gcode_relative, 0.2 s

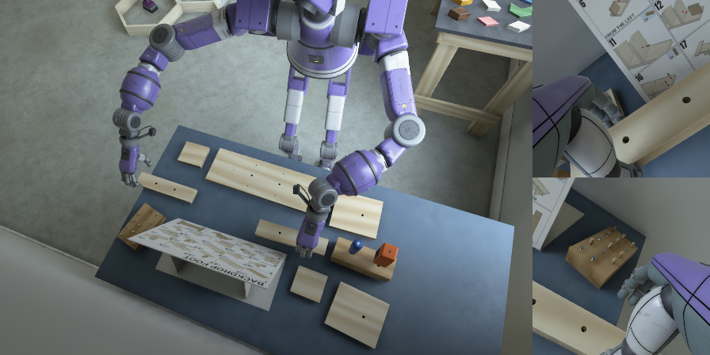R 538 -539 85, 1 7 -100, 99 -13 0, 68, tips 15 5 124, 21 88 126, 4 89 125, -12 89 122. L 650 81 67, 0 1 -100, -99 14 0, 48, tips 16 -14 125, 20 -78 126, 4 -78 125, -13 -77 121. Base. Camera 927 108 1194, -38 -17 -91, -24 97 -8

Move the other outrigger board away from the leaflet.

T1 G91 G1 X0.0 Y0.0 Z0.0 A0.0 B0.0 C0.0 S68.5
T2 G91 G1 X-0.4 Y-0.3 Z5.8 A-0.3 B0.1 C0.0 S33.1
